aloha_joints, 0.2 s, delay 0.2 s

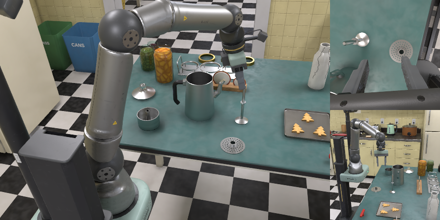R joints 57 11 20 96 -12 63 41, 407 -343 241, 7 -20 -98, -97 -26 -1, 50. Torso joints 471. Camera -534 -394 820, 76 26 -59, 27 -96 -7
[1.001, 0.193, 0.347, 1.684, -0.207, 1.105, 0.722, 0.45, 0.471]

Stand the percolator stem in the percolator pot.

[1.028, 0.258, 0.448, 1.731, -0.217, 0.840, 0.274, 0.36, 0.471]
